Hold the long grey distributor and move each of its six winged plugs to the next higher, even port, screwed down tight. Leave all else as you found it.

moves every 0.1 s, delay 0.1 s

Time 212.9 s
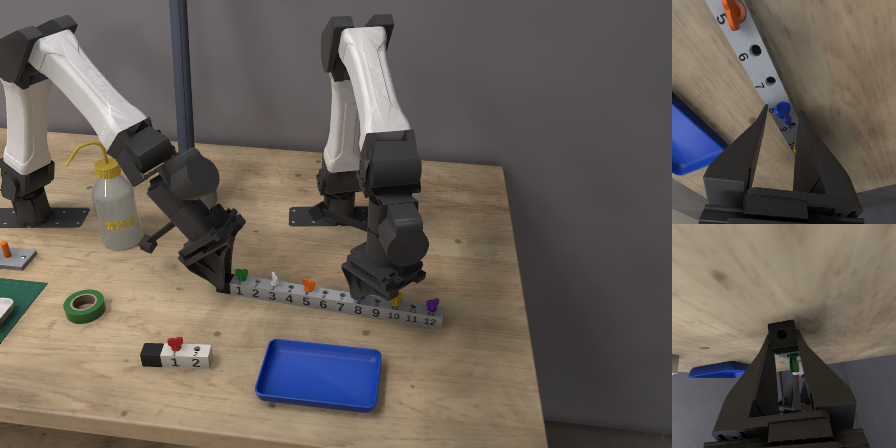C535 R457670462565575487520500598025 L511667447497600499555503583032

L500500500501435501500
L500500500501455500500
L500500499500478500500
L500500499
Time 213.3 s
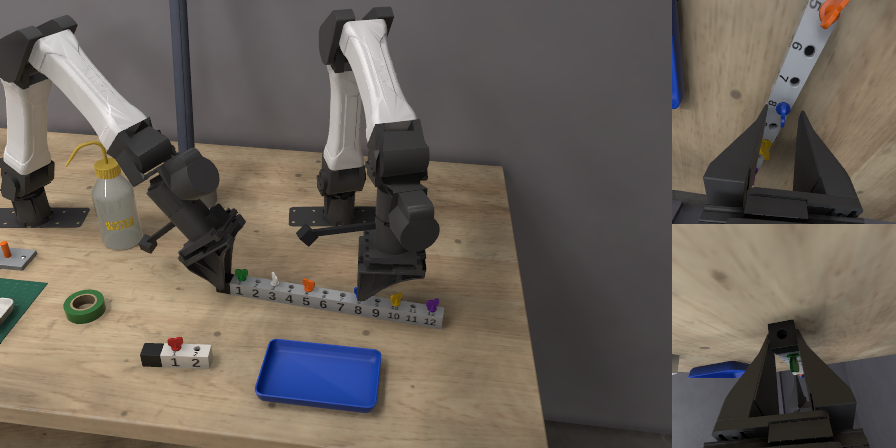C535 R457670462565575487520500598025 L511667447497600499499501600032

hold
L500500500500501500468
L500500500500502500500
L501500500500507500500
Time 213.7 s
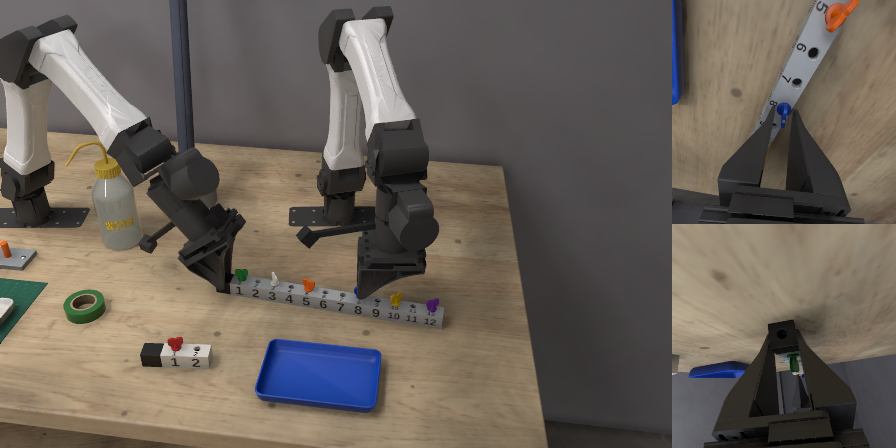C535 R457670462565575487520500598025 L511667447498600498497502600007

L501500500499527500500
L501501499499550499500
L502501499498564499500
L502501499498567499500
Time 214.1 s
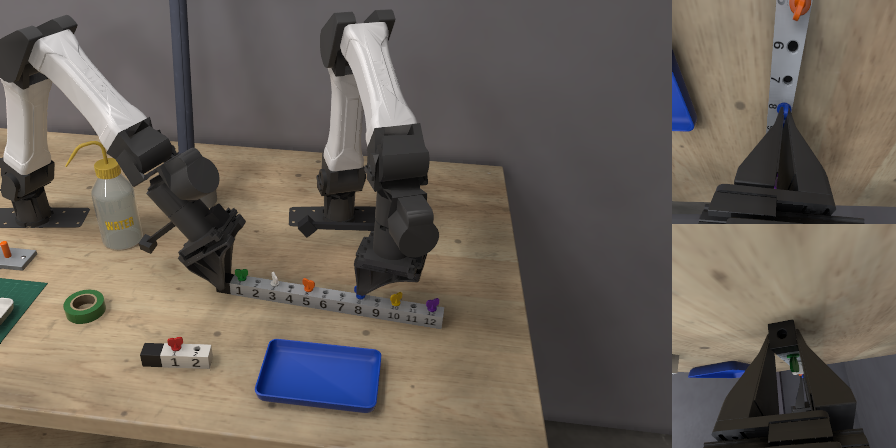C535 R457670462565575487520500598025 L511667447497600499548503588002

L501501499498568498500
L500501499498569498500
L500501499498569499500
L500501499498568499500
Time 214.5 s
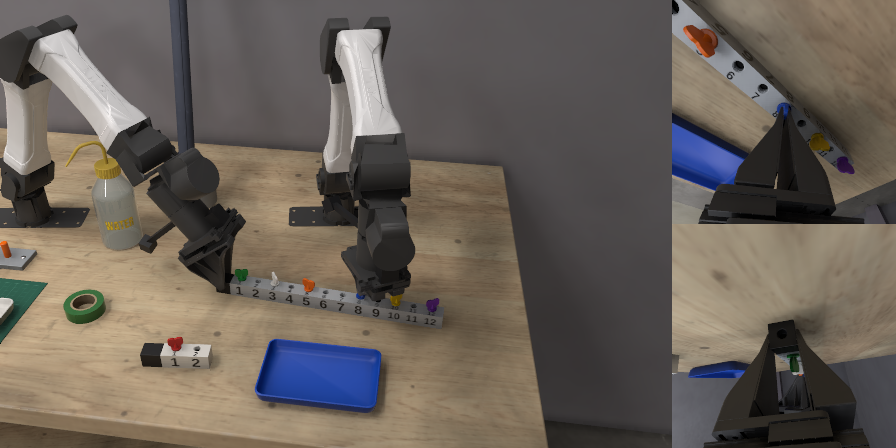C535 R457670462565575487520500598025 L511668448497600499596503529002

L500501499497569499500
L499501500498569499500
L499501500498568499500
L500501500498568500500
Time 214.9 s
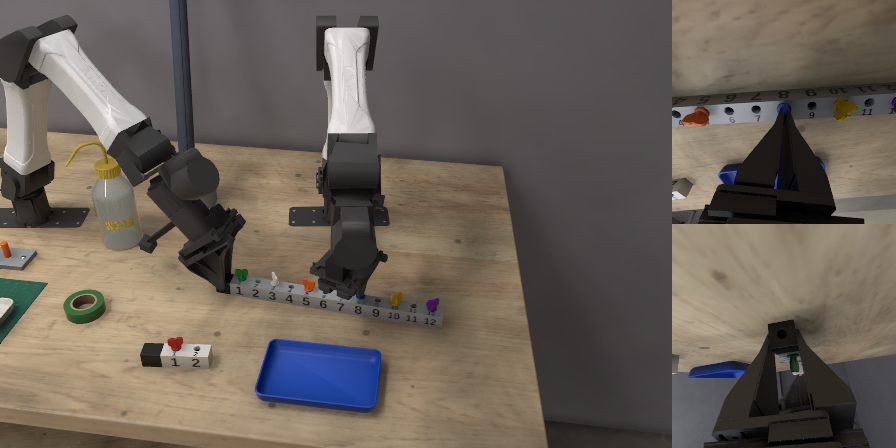C535 R457670462565575487520500598025 L511668448497600499576501436002

L501501500498569500500
L501501500498565500500
L501501500499544499500
L501501500499520499500
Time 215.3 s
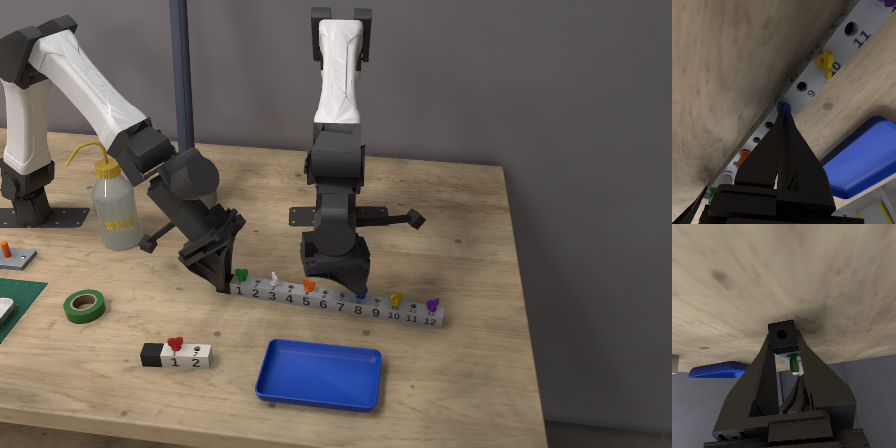C535 R457670462565575487520500598025 L511668448497600499508500400002

hold
L501501500500501500500
hold
hold
L500500499501475500530
